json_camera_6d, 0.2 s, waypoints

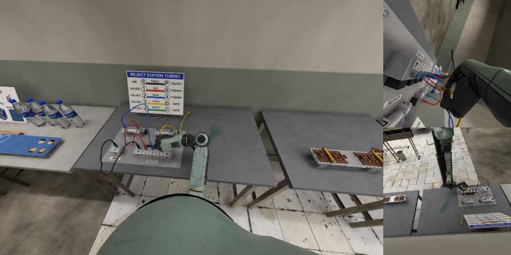R -185 65 740, -67 -30 68, -73 46 -51, 0, tips 23 42 128, 25 66 131, 8 54 76, -14 52 67. Base. Head -15 48. Camera 737, 0 -67 -74
{"arm": {"position": [-0.185, 0.065, 0.740], "rotation": [0.157, 0.834, 0.529, -0.728, 0.459, -0.509], "gripper": 0.000, "thumb": [0.023, 0.042, 0.128], "index": [0.025, 0.066, 0.131], "middle": [0.008, 0.054, 0.076], "ring": [-0.014, 0.052, 0.067]}, "base": [0.000, 0.000, 0.000], "head": [-0.258, 0.836]}

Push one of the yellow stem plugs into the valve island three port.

{"arm": {"position": [-0.200, 0.092, 0.753], "rotation": [0.197, 0.810, 0.552, -0.660, 0.526, -0.536], "gripper": 0.000, "thumb": [0.026, 0.065, 0.115], "index": [0.030, 0.045, 0.116], "middle": [0.008, 0.054, 0.075], "ring": [-0.014, 0.052, 0.067]}, "base": [0.000, 0.000, 0.000], "head": [-0.258, 0.836]}
